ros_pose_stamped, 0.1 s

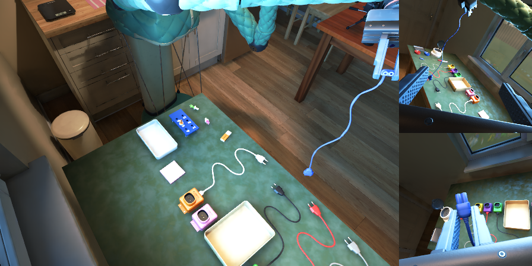R 1024 -313 616, 31 -82 -49, -94 -19 -29, 19. L 612 75 506, 65 -76 -7, -73 -64 24, 110. Camera 999 -829 914, -39 45 -80, 75 66 1
right_pose: {position: {x: 1.0239, y: -0.3128, z: 0.6155}, orientation: {x: 0.619, y: -0.600, z: 0.460, w: 0.214}}
right_gripper: {position: 0.0188}
left_pose: {position: {x: 0.6121, y: 0.0751, z: 0.5057}, orientation: {x: 0.696, y: -0.225, z: 0.580, w: 0.359}}
left_gripper: {position: 0.1100}

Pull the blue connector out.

right_pose: {position: {x: 1.0107, y: -0.3631, z: 0.6259}, orientation: {x: 0.613, y: -0.604, z: 0.456, w: 0.228}}
right_gripper: {position: 0.0093}
left_pose: {position: {x: 0.6127, y: 0.0744, z: 0.5054}, orientation: {x: 0.697, y: -0.226, z: 0.579, w: 0.359}}
